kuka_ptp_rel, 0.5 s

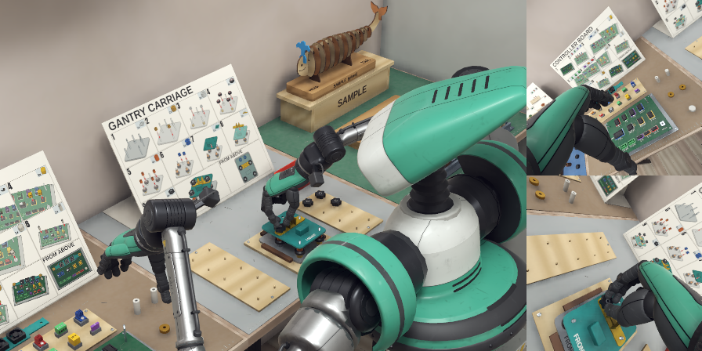R joints 117 55 -117 119 73 -44 37, 489 -114 926, -1 -2 -100, 82 58 -2, 5, tips 15 37 124, 23 57 126, 7 57 125, -10 40 66, -21 39 60. L joints -12 73 61 131 85 -98 25, 363 380 1116, 0 0 -100, -100 0 0, 96, tips 15 12 123, 21 -106 124, 4 -106 125, -13 -107 122, -28 -104 102. Torso joints 236. Base. Camera -591 1088 2065, 58 -61 -53, -73 -68 -1

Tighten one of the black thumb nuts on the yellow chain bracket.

R: PTP_REL {A1 -17.61, A2 -1.85, A3 20.00, A4 -16.89, A5 37.08, A6 -12.19, A7 -72.83}
R: GRIP(4.6)
L: PTP_REL {A1 0.06, A2 0.01, A3 0.06, A4 -0.01, A5 0.05, A6 -0.06, A7 0.00}
